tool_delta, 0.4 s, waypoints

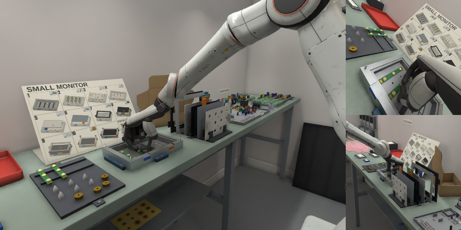R -134 330 728, -6 100 0, -95 -6 30, 0, tips 24 52 155, 26 78 157, 9 64 89, -14 61 80, -32 60 73. Base. Camera 339, 0 25 97, 100 2 0

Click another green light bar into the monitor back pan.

R502502494500500500501t500499500i500501500m500500500r500499500l501500500 B500500500
